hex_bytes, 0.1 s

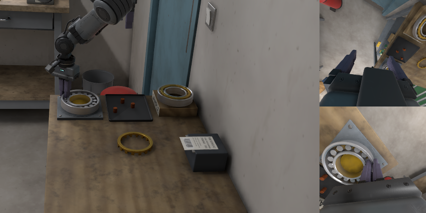R -284 825 1550, -2 100 0, -94 -2 33, 8. L -88 603 1821, 0 100 0, 43 0 -90, 94. Base. Camera 1726, 5 48 88, 99 -10 0

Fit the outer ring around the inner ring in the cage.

8007FC8177C17F0801CE6800800800800800800000800800800
